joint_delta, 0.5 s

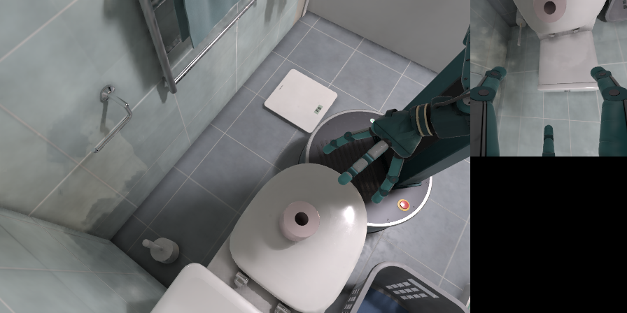R joints -58 -18 111 -44 -85 -15, 358 192 382, 70 40 -59, -18 90 40, 148, tips 0 -84 153, 73 42 153, -73 42 153. Torso joints 730. Camera 632 354 988, -6 -37 -93, -99 16 1

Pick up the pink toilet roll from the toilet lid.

R500499511501493493500 T447
